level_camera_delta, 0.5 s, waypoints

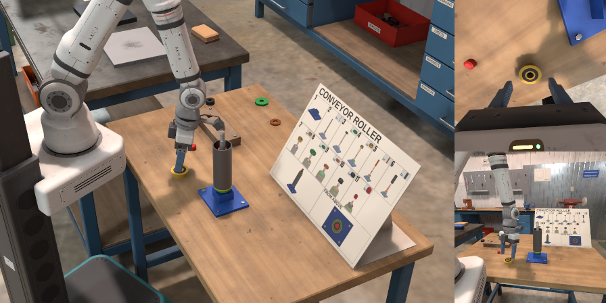R -141 1090 1472, -21 98 -1, 2 0 -100, 70. Camera 1943, 0 59 81, 100 0 0

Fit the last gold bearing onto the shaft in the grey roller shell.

R500529500500500500498
